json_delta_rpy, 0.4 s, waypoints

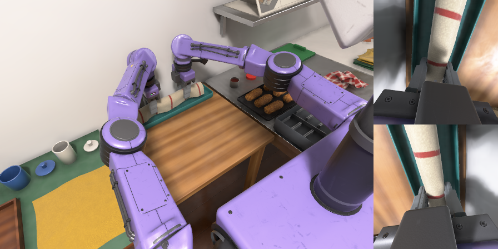R 676 -84 856, 10 0 -99, 99 5 10, 34. L 669 73 856, 10 0 -99, -99 -4 -10, 33. Base. Camera 21 253 1399, 63 -32 -71, -52 -85 -7

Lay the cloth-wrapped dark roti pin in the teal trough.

{"right": {"position": {"x": -6.7, "y": -0.5, "z": -31.1}, "rotation": {"roll": 0.1, "pitch": 0.0, "yaw": 0.0}, "grip": 0.25}, "left": {"position": {"x": -6.7, "y": -1.4, "z": -31.3}, "rotation": {"roll": -0.1, "pitch": 0.0, "yaw": 0.1}, "grip": 0.25}, "base": {"forward": 0.0, "left": 0.0, "turn_left": 0.1}}
